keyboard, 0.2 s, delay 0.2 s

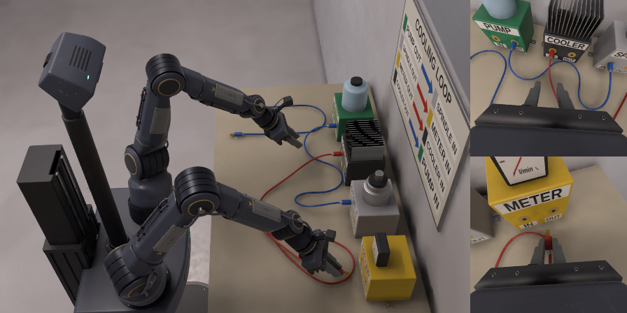R 199 1328 826, 62 77 -14, -22 0 -98, 14. L 123 1250 1270, 64 76 9, 14 0 -99, 32. Base. Camera 1386, -5 72 69, 100 6 0

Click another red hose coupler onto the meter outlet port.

R> d14 f1 s9 q3 x14
